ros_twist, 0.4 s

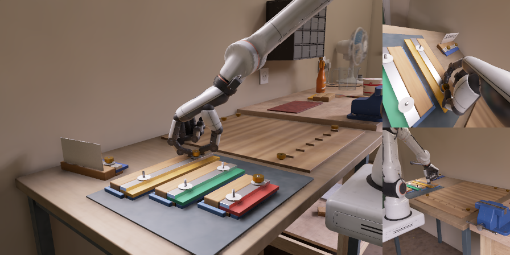R 525 247 34, -1 0 -100, 87 49 -1, 4, tips 16 48 154, 34 83 156, 9 63 98, -14 59 88, -30 57 79. Camera -38 858 317, 67 -71 -24, -73 -68 -4

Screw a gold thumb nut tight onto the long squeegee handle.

twist: {linear: {x: 0.000, y: 0.000, z: -0.001}, angular: {x: 0.00, y: 0.00, z: 0.00}}
gripper: {position: 0.000}
thumb: {thumb_x: 0.013, thumb_y: -0.001, thumb_z: -0.001}
index: {index_x: -0.010, index_y: 0.002, index_z: 0.000}
middle: {middle_x: 0.000, middle_y: 0.000, middle_z: 0.000}
ring: {ring_x: 0.000, ring_y: 0.000, ring_z: 0.000}
little: {little_x: 0.000, little_y: 0.000, little_z: 0.000}
